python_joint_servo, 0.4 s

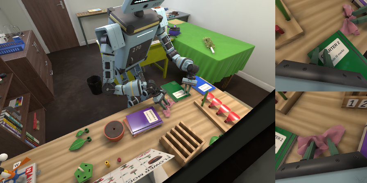R joints 37 29 -43 108 9 -65 -145, 504 -145 21, 62 16 -76, 26 -96 1, 40. L joints 49 15 -30 84 51 -72 137, 547 75 32, 23 -57 -79, -93 -37 0, 15. Torso joints 447. Base. Camera 819 -727 796, -53 49 -69, 71 71 -4
right.servo_j([0.654, 0.499, -0.756, 1.892, 0.164, -1.137, -2.533])
right.gripper.move(0.040)
left.servo_j([0.853, 0.260, -0.521, 1.463, 0.886, -1.256, 2.394])
left.gripper.move(0.015)
torso.move(0.447)
base.move(0.000, 0.000, 0.000)

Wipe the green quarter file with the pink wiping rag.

right.servo_j([0.651, 0.502, -0.755, 1.890, 0.166, -1.125, -2.530])
right.gripper.move(0.022)
left.servo_j([0.853, 0.258, -0.523, 1.456, 0.883, -1.254, 2.393])
